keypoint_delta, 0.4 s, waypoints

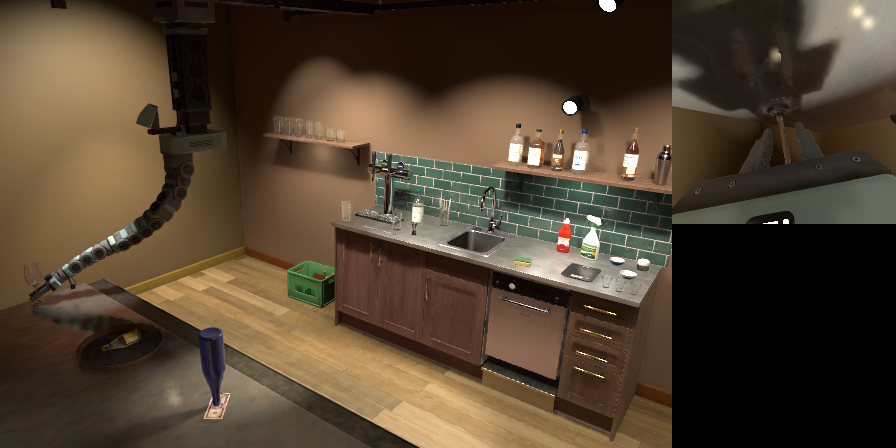R -1543 1175 2376, -75 50 -42, 49 0 -87, 37. Base. Camera 1213, 0 32 95, 100 0 0

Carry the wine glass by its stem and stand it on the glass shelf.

R500500500518499467482499532 B500500500
